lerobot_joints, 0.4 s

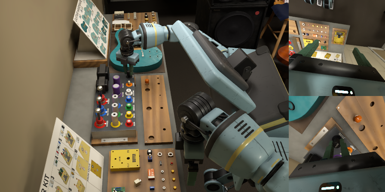R joints 127 61 -93 76 -88 92 131, 567 -474 85, -1 0 -100, -91 42 1, 21. L joints 34 130 38 117 144 -99 45, 315 295 361, 0 0 -100, 0 100 0, 110. Torso joints 336. Base. Camera 404 811 1081, 5 -74 -67, -100 -5 -2
{"right_j1.pos": 126.7, "right_j2.pos": 60.7, "right_j3.pos": -93.4, "right_j4.pos": 76.3, "right_j5.pos": -87.9, "right_j6.pos": 91.8, "right_j7.pos": 130.6, "right_grip.pos": 19, "left_j1.pos": 34.0, "left_j2.pos": 129.8, "left_j3.pos": 37.9, "left_j4.pos": 117.3, "left_j5.pos": 143.8, "left_j6.pos": -98.7, "left_j7.pos": 45.2, "left_grip.pos": 100, "t1.pos": 336.3, "forward.pos": 0.0, "left.pos": 0.0, "turn_left.pos": 0.0}

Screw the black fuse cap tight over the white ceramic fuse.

{"right_j1.pos": 125.9, "right_j2.pos": 60.7, "right_j3.pos": -92.5, "right_j4.pos": 76.2, "right_j5.pos": -88.2, "right_j6.pos": 91.9, "right_j7.pos": 164.0, "right_grip.pos": 14, "left_j1.pos": 33.9, "left_j2.pos": 129.7, "left_j3.pos": 37.7, "left_j4.pos": 117.5, "left_j5.pos": 143.7, "left_j6.pos": -98.5, "left_j7.pos": 45.3, "left_grip.pos": 100, "t1.pos": 337.9, "forward.pos": -0.1, "left.pos": -0.1, "turn_left.pos": 0.0}
